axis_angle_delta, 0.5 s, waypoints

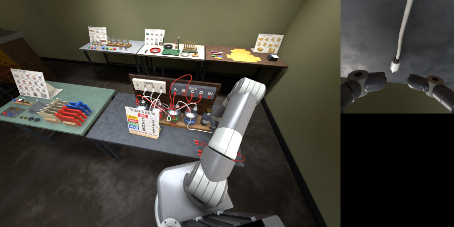R 446 -450 819, -5 -50 -86, 99 -16 4, 28, tips 0 -27 158, 30 125 157, 0 24 160, -30 123 159. Base. Camera 15 142 1729, 62 -12 -77, -19 -98 0

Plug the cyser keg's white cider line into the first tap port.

position: -0.6 -3.2 -5.6; rotation: 0.67 -0.16 -0.72 10.7; gripper: 2.9; thumb: 0.0 0.0 0.0; index: 0.0 -0.1 0.0; middle: 0.0 0.0 0.0; ring: 0.0 0.2 -0.2
